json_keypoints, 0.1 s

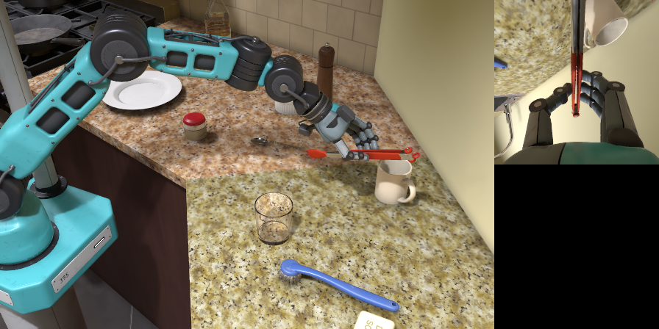R 662 365 188, 70 21 -68, 0 95 30, 6, tips 0 -11 120, 19 10 122, 0 10 122, -19 9 122. Camera 852 -510 808, -37 71 -60, 89 45 -3
{"arm": {"points": [578.1, 339.5, 269.7, 661.8, 352.9, 183.8, 661.8, 377.7, 191.6], "thumb": [0.0, -11.3, 120.1], "index": [19.3, 9.9, 121.9], "middle": [0.0, 9.5, 122.1], "ring": [-19.3, 9.1, 122.0]}}

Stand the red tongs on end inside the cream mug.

{"arm": {"points": [569.7, 349.3, 276.9, 667.8, 375.3, 212.1, 664.7, 394.2, 218.0], "thumb": [0.0, 10.6, 108.2], "index": [19.3, -2.5, 116.6], "middle": [0.0, -3.3, 116.8], "ring": [-19.3, -4.9, 116.0]}}
